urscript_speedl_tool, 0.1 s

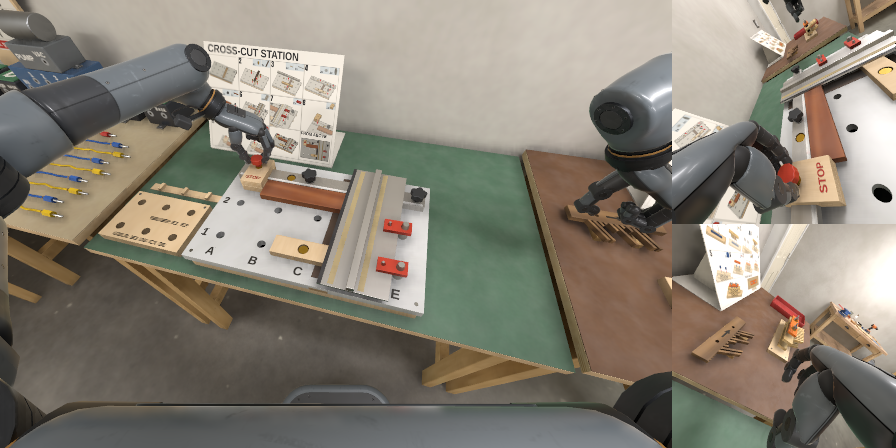R 468 352 277, 0 100 -1, 92 -1 -39, 22, tips 17 20 108, 26 73 109, 6 44 75, -13 40 67. L -203 427 535, 0 100 0, -98 0 -20, 21, tips 18 -26 124, 25 -65 125, 6 -63 125, -14 -43 56. Base. Head 0 53. Camera 547, 0 80 60, 100 0 0

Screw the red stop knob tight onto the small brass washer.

speedl(in_tool([0.000, 0.000, 0.000, 0.00, 0.00, 0.00]), a=5) # right
rq_move(196) # right
set_thumb([0.000, 0.000, 0.000]) # right
set_index([0.000, 0.000, 0.000]) # right
set_middle([0.000, 0.000, 0.000]) # right
set_ring([0.000, 0.000, 0.000]) # right
speedl(in_tool([0.000, 0.000, 0.000, 0.00, 0.03, 1.26]), a=5) # left
rq_move(239) # left
set_thumb([0.000, 0.000, 0.000]) # left
set_index([0.000, 0.000, 0.000]) # left
set_middle([0.000, 0.000, 0.000]) # left
set_ring([0.000, 0.000, 0.000]) # left
set_base([0.000, 0.000, 0.00])
set_head([0.00, 0.00])
